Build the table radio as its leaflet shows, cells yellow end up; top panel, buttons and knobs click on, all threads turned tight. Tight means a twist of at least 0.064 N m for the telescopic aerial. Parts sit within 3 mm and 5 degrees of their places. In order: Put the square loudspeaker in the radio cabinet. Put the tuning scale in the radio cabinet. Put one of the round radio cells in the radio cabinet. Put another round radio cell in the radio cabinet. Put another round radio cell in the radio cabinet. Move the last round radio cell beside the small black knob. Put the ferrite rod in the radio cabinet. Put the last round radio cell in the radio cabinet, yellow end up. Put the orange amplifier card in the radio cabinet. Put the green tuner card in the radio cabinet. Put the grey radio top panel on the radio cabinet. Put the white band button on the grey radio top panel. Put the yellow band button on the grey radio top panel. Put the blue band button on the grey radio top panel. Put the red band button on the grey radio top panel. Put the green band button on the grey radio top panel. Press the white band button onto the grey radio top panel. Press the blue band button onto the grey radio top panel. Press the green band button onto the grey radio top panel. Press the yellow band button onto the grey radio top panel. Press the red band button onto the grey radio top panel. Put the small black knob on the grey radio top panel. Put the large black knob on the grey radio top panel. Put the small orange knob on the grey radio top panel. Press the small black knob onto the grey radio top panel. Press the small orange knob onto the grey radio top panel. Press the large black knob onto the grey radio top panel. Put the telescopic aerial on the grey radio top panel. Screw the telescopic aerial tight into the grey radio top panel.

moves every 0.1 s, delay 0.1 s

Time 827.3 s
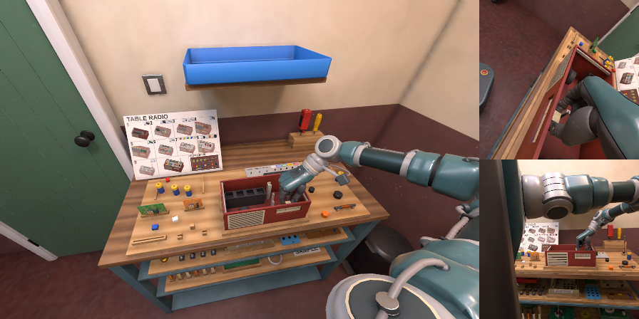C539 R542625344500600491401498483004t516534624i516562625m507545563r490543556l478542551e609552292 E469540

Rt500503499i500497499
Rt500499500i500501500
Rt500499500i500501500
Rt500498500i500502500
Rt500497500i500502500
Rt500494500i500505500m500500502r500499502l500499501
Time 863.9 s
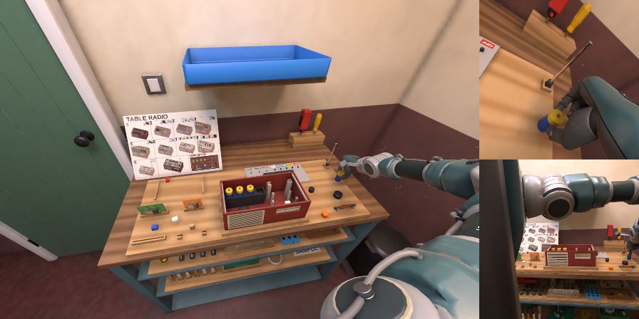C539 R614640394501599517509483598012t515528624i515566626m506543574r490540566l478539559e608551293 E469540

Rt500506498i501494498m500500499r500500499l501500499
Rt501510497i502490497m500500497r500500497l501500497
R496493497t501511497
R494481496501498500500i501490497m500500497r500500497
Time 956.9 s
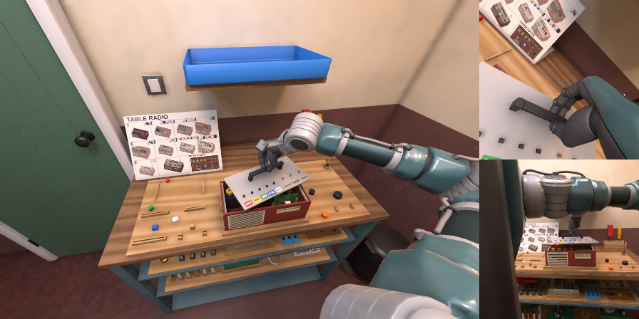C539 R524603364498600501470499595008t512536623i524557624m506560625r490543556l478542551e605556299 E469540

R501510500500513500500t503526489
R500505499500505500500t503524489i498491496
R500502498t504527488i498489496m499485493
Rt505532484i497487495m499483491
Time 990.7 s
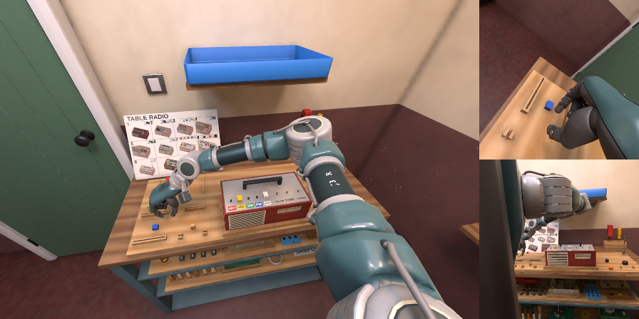C539 R434633334495600495402494482011t515529625i515566626m506544574r490540566l478539560e533559336 E469540

R477510495502500501500e476506499
R488505497e486504499
Re496504499
hold
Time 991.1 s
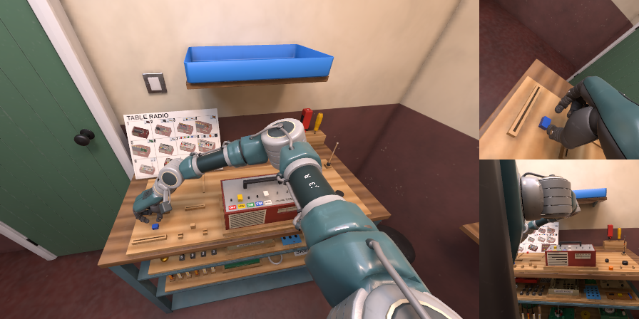C540 R425637333494600497402494481011t515529625i515566626m506544574r490540566l478539560e527560336 E469540

R500502498
hold
hold
R500499499
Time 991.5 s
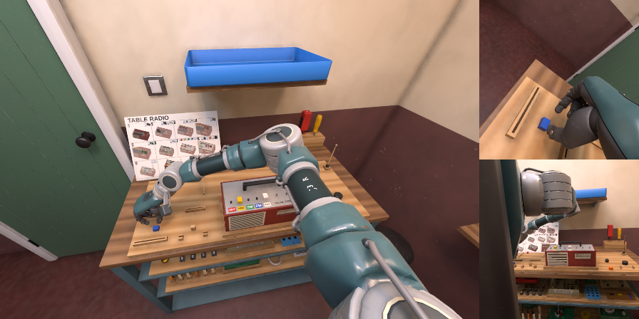C539 R425639333494600497402494481011t515529625i515566626m506544574r490540566l478539560e527562335 E469540

R500500499t500498500i500502500
R500508499t500495500i500504500
R499517498
R499522498
R499519498
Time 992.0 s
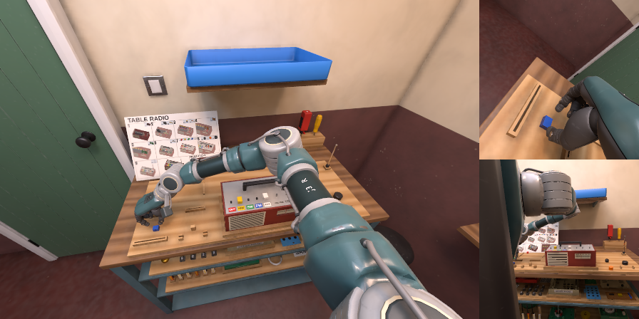C539 R425644333494600497402494481017t515524625i515569626m506544575r490540566l478539560e526566335 E469540

R499513498
R499507498
hold
hold
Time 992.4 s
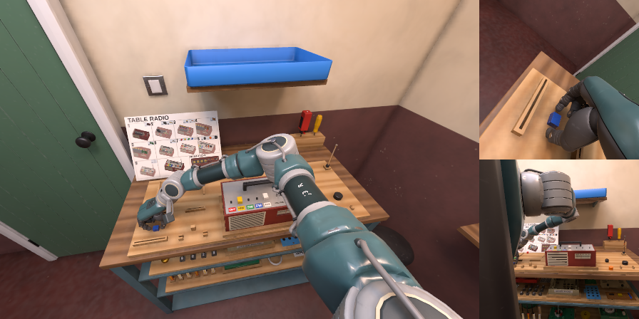C539 R424649333494600497402494481018t515524625i515569626m506544575r490540566l478539560e525569335 E469540

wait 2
Rt500507500i500494500
hold
Rt500507500i500494500
Rt500506500i500494500
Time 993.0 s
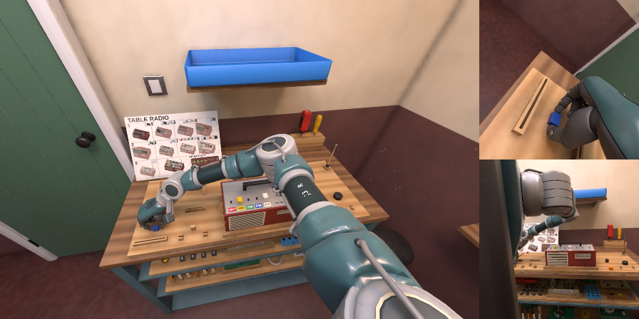C539 R424649333494600497402494481009t515530625i515564626m506544575r490540566l478539560e525569335 E469540

Rt500505500i501494500
Rt500503499i500497499
Rt500507497i501493497m500500498r500500499l501501499
Rt501511496i502489496m500500497r500500497l501500497
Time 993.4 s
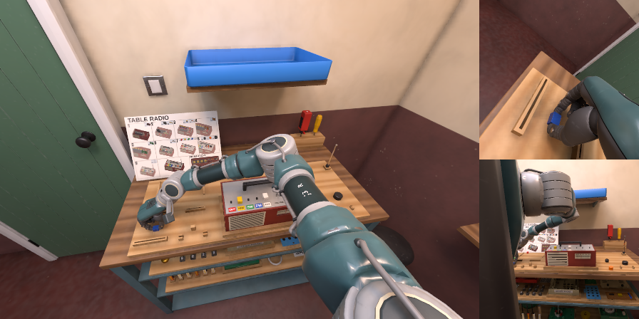C539 R424649333494600497402494481007t515531625i515562626m506544574r490540566l479539560e525569335 E469540

R502493499500502500500t501513496i502488496
R505480499500505500500m500500497r500500497l501500497e507479503
R516468501501509500500m500500497r500500497l501500497e515461505
R533462503501515500500m500500497e531451504
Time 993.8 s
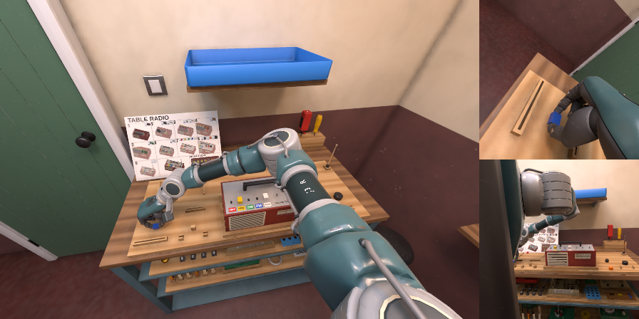C539 R427641333494600498401494488006t515531624i516561625m506544570r490540562l479539556e528559336 E469540

R548462504500519500500m500500497r500500497l500500498e549463500
R554463504499523500500e563478495
R557469504499525500500m500500497r500501497l500500498
R557467506499527500500
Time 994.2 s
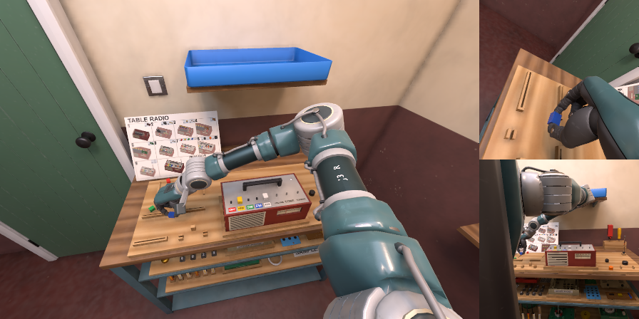C539 R448626336493600500402493519006t515531624i516561625m507544567r491540559l479539554e552548334 E469540

R558466506499529499500m500500497l500501498
R558467506500531499500m500500497r499501498
R558467506500531499500e555497473
R559467507499531499500e551496470
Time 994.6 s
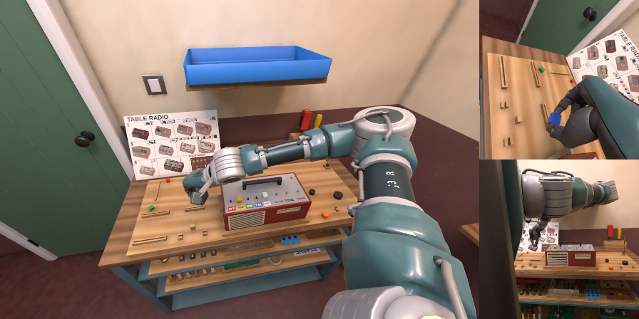C539 R472613339493600503419493558006t515531624i516561625m507544564r490541557l479540552e576547325 E469540

R559466507499531499500t502512497m500501499r500502499l500501499
R559467507499530499500
R560472507500529499500
R563482507500527499500
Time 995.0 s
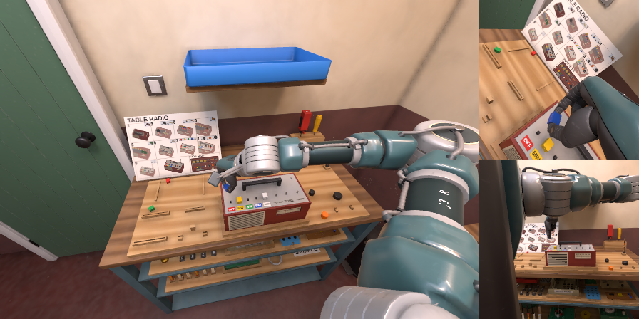C539 R496600343494600505450492586007t516532624i516561625m507545563r490543556l478541551e595550311 E469540

R556501506499525499500
R541528504499522498500
R523544502499517498500
R509542500499511499500
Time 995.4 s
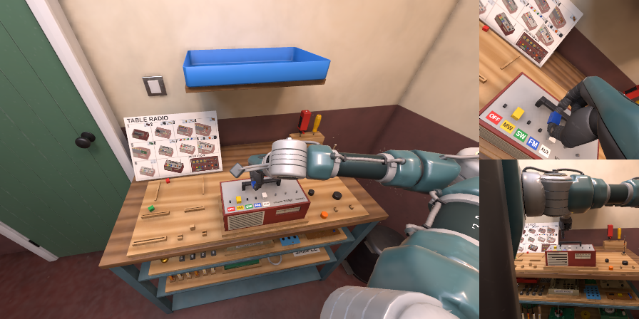C539 R514608346496600506478493597007t516532624i516561625m507545563r490543556l478541551e602556302 E469540

R502529500500506499500
R500515499500503499500
R500506498
hold
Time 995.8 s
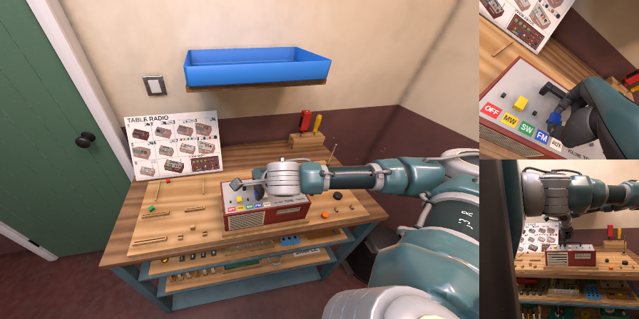C539 R515616345497600506484494599007t516532624i516561625m507545563r490543556l478541551e601556304 E469540

hold
hold
R498500500500499499500
R497500501499498498500
R498502501
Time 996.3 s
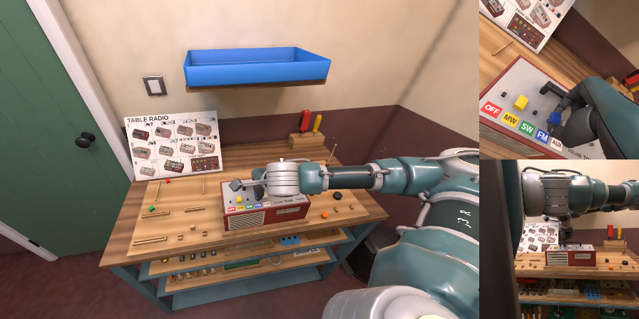C539 R514617346499600505483495598007t516532624i516561625m507545563r490543556l478541551e600556305 E469540

R499503500500499499500
R500504498
R499503498
R499504498
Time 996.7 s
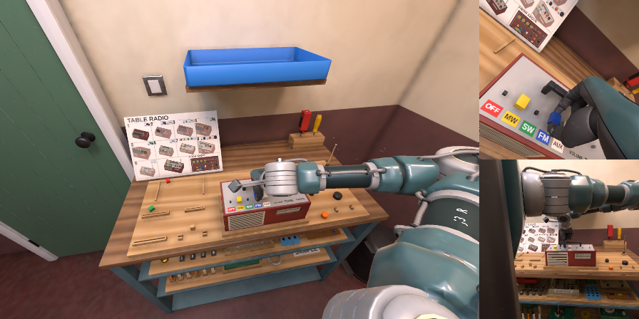C539 R514618346500600505482495598007t516532624i516561625m507545563r490543556l478541551e600556305 E469540

R499504498
hold
R500500499
hold
